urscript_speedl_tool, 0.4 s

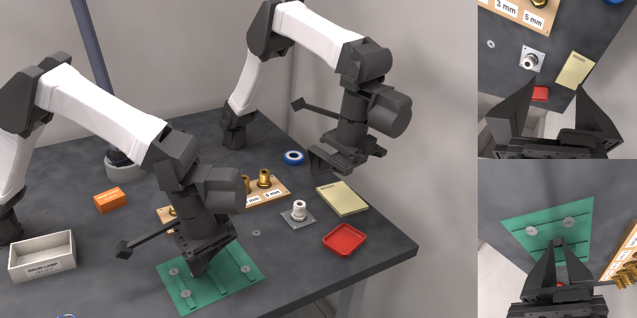R -86 588 518, 22 97 12, -46 -1 89, 17. L 185 495 723, -3 100 4, 80 0 60, 75. Camera 607, 0 55 83, 100 1 0

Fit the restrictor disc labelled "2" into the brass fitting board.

speedl(in_tool([-0.070, 0.033, -0.146, 0.16, 0.00, 0.49]), a=5) # right
rq_move(204) # right
speedl(in_tool([0.000, 0.000, 0.000, 0.00, 0.00, 0.00]), a=5) # left
rq_move(0) # left
